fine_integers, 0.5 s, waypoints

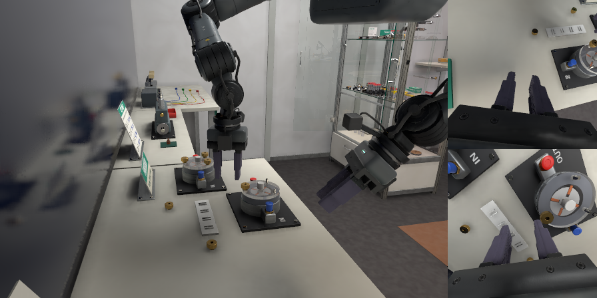R 393 -30 959, 0 0 -100, -80 60 0, 40. L 331 263 1007, 55 -38 -74, -58 -82 -1, 26. Base. Camera 742 681 1299, -41 -85 -33, -90 43 -1
39296,-2970,95894,-14120,28047,65,3953,33084,26339,100655,26208,-8340,10112,2566,0,0,0

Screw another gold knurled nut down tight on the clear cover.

43858,-5568,93963,-25628,18211,80,3952,33082,26337,100665,26209,-8340,10107,2566,6,-2,-2
